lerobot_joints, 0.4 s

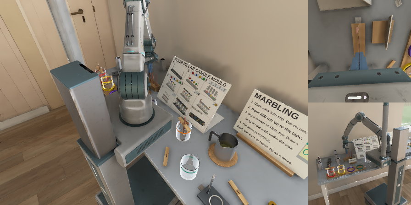R joints -44 45 -6 100 6 35 -47, 464 340 127, 1 -1 -100, -99 13 -1, 1. Torso joints 603. Base. Camera -290 -485 784, 52 55 -65, 71 -70 -2
{"j1.pos": -44.4, "j2.pos": 45.1, "j3.pos": -5.5, "j4.pos": 100.0, "j5.pos": 5.8, "j6.pos": 35.1, "j7.pos": -47.1, "grip.pos": 0, "t1.pos": 603.0, "forward.pos": 0.0, "left.pos": 0.0, "turn_left.pos": 0.0}

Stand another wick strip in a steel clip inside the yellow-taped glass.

{"j1.pos": -43.0, "j2.pos": 36.9, "j3.pos": 0.8, "j4.pos": 104.7, "j5.pos": -1.3, "j6.pos": 38.2, "j7.pos": -62.3, "grip.pos": 0, "t1.pos": 603.0, "forward.pos": 0.0, "left.pos": 0.0, "turn_left.pos": 0.0}
